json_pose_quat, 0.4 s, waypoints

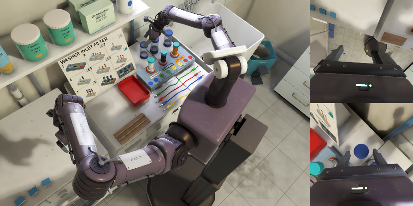R 685 -403 150, 40 31 -87, 62 -78 1, 70. L 438 367 326, 0 0 -100, 0 -100 0, 110. Base. Camera -34 510 1320, 28 -43 -86, -79 -61 5
{"right": {"position": [0.685, -0.403, 0.150], "rotation": [0.083, -0.912, -0.317, -0.246], "gripper": 0.070}, "left": {"position": [0.438, 0.367, 0.326], "rotation": [0.000, -1.000, 0.000, 0.001], "gripper": 0.110}, "base": [0.000, 0.000, 0.000]}

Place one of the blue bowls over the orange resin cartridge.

{"right": {"position": [0.696, -0.393, 0.095], "rotation": [0.083, -0.913, -0.314, -0.245]}}
